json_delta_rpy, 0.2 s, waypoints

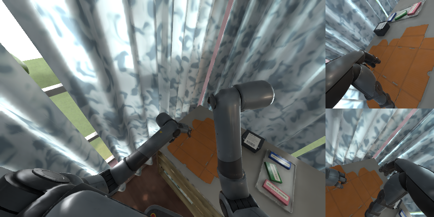R 527 -106 1189, 0 0 -100, 100 0 0, 96, tips 17 -13 122, 29 106 123, 6 107 125, -18 107 121. L 529 35 947, 8 2 -100, -58 82 -3, 96, tips 17 13 122, 29 -106 123, 6 -107 125, -18 -107 121. Base. Head 18 43. Camera 130 26 1553, 69 23 -68, 31 -95 0

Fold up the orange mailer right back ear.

{"right": {"position": {"x": -0.4, "y": -0.6, "z": 0.3}}, "left": {"position": {"x": -0.6, "y": -0.1, "z": 0.3}}, "base": {"forward": 25.7, "left": -1.1, "turn_left": -5.5}}
